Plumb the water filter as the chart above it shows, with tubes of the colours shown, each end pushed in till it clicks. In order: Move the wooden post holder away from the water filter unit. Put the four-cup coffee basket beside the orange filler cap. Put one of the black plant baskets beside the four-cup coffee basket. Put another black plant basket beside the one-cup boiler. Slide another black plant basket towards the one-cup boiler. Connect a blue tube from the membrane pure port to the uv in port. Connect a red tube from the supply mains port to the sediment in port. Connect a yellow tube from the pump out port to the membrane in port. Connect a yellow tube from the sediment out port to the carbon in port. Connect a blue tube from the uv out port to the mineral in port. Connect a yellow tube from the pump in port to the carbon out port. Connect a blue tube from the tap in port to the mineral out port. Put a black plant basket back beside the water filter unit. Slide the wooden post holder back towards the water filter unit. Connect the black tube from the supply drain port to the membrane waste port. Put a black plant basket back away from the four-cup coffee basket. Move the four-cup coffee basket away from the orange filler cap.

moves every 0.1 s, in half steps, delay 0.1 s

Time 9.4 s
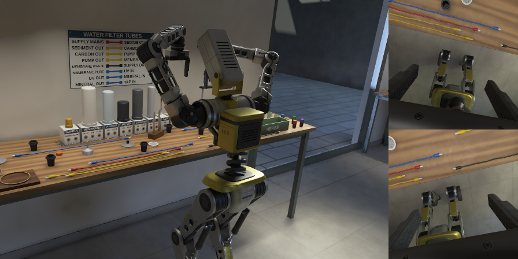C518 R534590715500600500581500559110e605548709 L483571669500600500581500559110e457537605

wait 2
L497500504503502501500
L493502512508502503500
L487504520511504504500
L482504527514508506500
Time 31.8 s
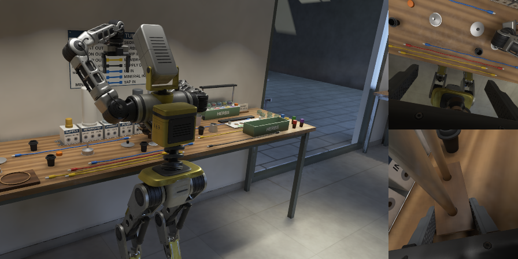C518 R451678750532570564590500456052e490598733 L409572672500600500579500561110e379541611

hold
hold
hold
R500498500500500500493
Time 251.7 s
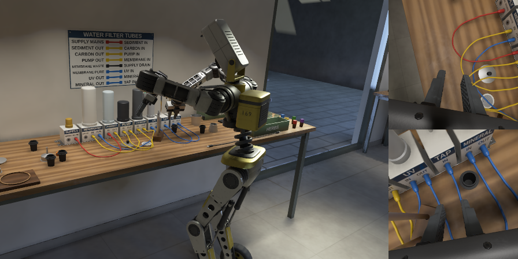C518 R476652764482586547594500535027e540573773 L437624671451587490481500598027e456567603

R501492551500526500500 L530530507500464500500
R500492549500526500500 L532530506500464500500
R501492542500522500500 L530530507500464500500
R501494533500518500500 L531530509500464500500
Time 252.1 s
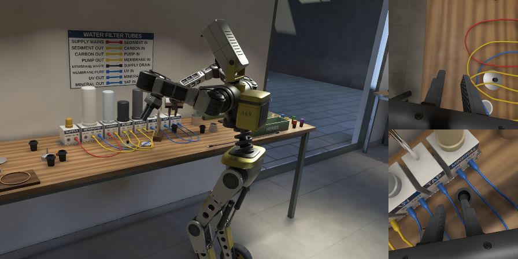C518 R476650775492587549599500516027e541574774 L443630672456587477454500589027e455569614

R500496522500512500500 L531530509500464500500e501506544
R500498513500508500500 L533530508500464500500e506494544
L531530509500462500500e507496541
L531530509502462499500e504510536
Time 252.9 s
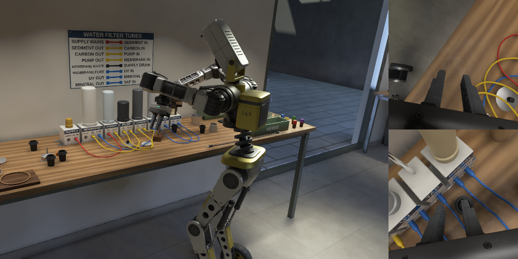C518 R476649779496587550600500507027e541574774 L458644676475587457414500550027e456573632

L532528511500464500500
L534532510500464500500
L534530510500464500500
L534530510500464500500
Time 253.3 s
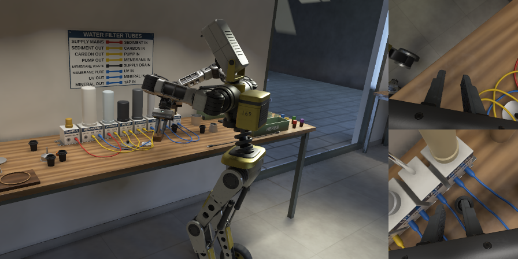C518 R476649779496587550600500507027e541574774 L465651679488587451403500524027e457577639

L532530511500464500500
L533530513500464500500
L530528512500466500500
L527524509500470500500
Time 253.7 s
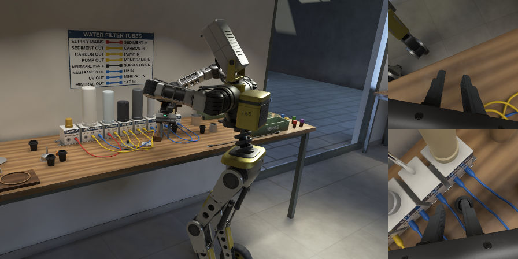C518 R476649779496587550600500507027e541574774 L472657681502586450400500497027e458582643

L521518507500478500500
L513512505502486499500
L506506504
hold
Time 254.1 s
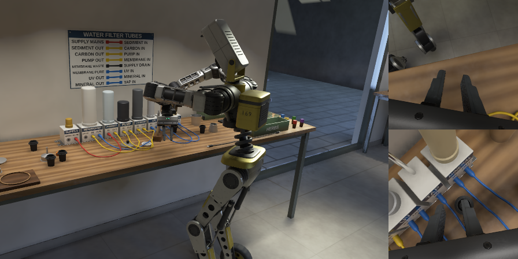C518 R476649779496587550600500507027e541574774 L476661682509587451402500482027e458586644

hold
hold
B501500497
B502500489
B504500476
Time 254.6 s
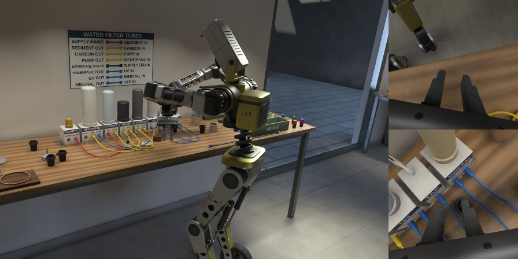C518 R477649780497587550600500507027e541574774 L476661683509587451402500483027e458586644

R501500502 B506500464
R502500504 B509500453
B510499443
L499500503 B512499435
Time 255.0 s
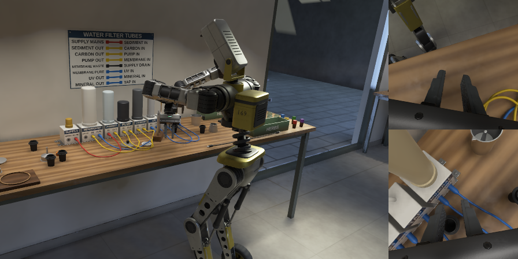C518 R490649792503587550600500494027e551574777 L477661695503587450400500495027e455586656

R503500501 B513499430
B513499427
B513499425
L502500499 B513499425
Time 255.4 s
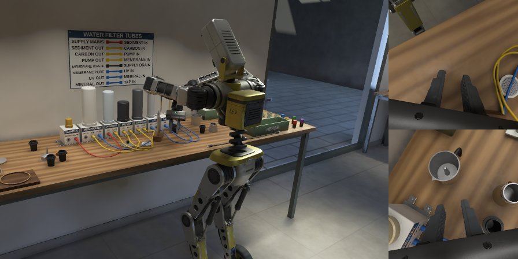C518 R516649808513587548596500473027e573574780 L483661717492587451401500517027e453586683

B513499428
B512499433
B511500440
B509500449
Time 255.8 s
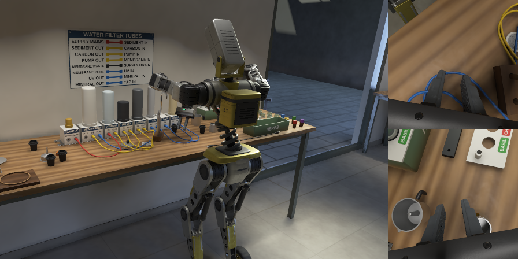C518 R546649818523587544588500453027e595574779 L494661736482587453407500537027e457586710

B507500459
B505500470
R497500499 B503500482
L497500499 B500500492
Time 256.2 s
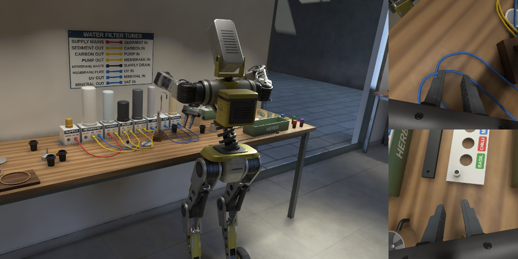C518 R561649820528587541583500444027e608574775 L500661745477587456412500547027e462586725

R497500499 B494500490
B486500477
B477500461
R504498500 L504498498 B470501448
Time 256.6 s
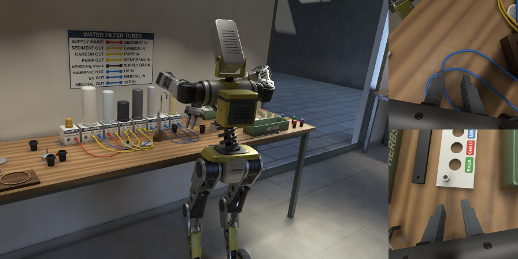C518 R570649816531587539579500439027e613574770 L506661744474587457415500552027e465586727

R504498498 B465502438
B461503432
R502500499 B460503430
B461503431
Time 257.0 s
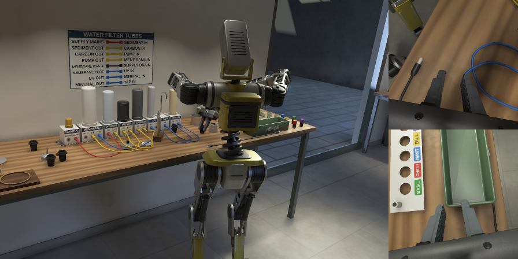C518 R599649798537587534568500426027e635574743 L523661738467587462425500566027e482586728

L500500500 B463502435
B467502443
B474501453
R496500502 B482501466
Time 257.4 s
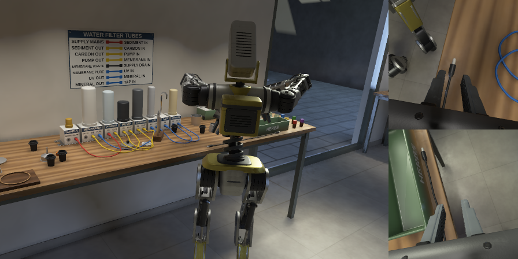C518 R631649767543587525550500414027e653574710 L544660725460587470441500581027e499586725

B490500482
hold
R497500504 L496500502
hold
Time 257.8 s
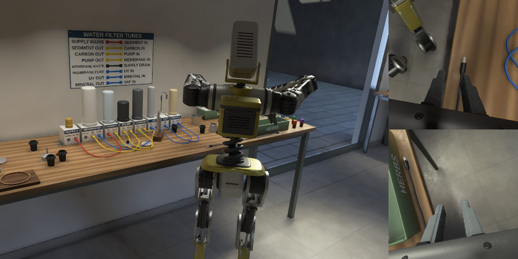C518 R637649760544587523546500411027e657574698 L548661722458587472445500583027e505586723

hold
hold
hold
hold
R496512502
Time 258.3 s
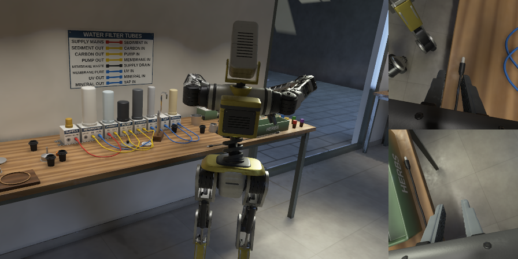C518 R636649761544587523546500411027e657574699 L547661722459587472445500583027e504586723

R493524504500498500500
R491530504
R491528504500498500500
R495516503
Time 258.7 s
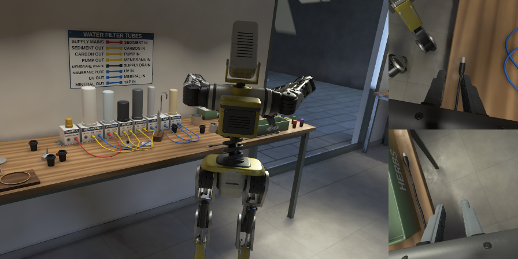C518 R635653761544587523547500412027e656577700 L547661722459587472445500583027e504586723

R498504501
hold
hold
L495508503
L489520505500498500500
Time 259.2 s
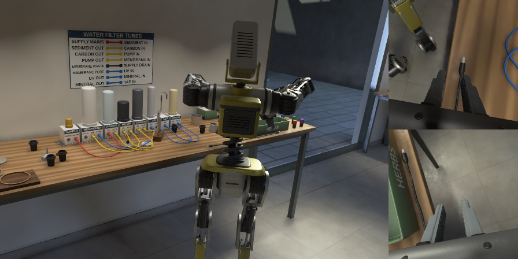C518 R634656762544587524547500412027e655578701 L547661722459587472445500583027e504586723

L481536507
L473550509500496500500
L470554511
L473552509500498500500
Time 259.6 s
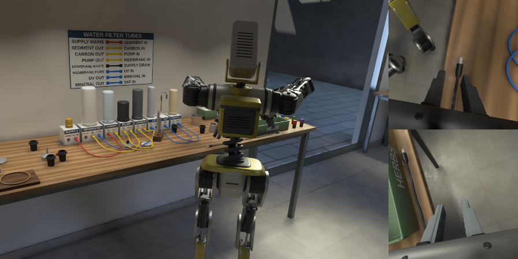C518 R634656762544587524547500412027e655578701 L543668724459587471443500582027e502590723

L479544502
L484534495
L488526493
L491520495
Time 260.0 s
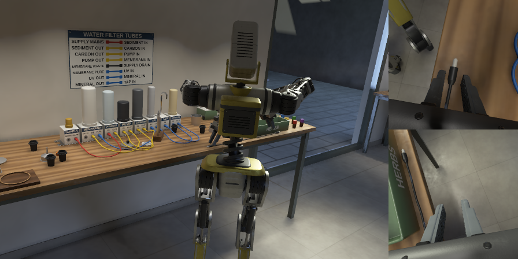C518 R634656762544587524547500412027e655578701 L538678724459586471442500582027e500595723

L496510497
hold
hold
L500500500500498500473
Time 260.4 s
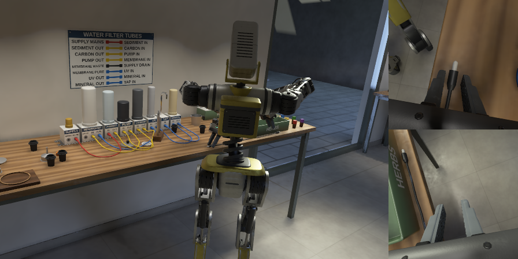C518 R634656762544587524547500412027e655578701 L537680723459587471442500582027e499597723

hold
L500500500500500500500
hold
hold
hold
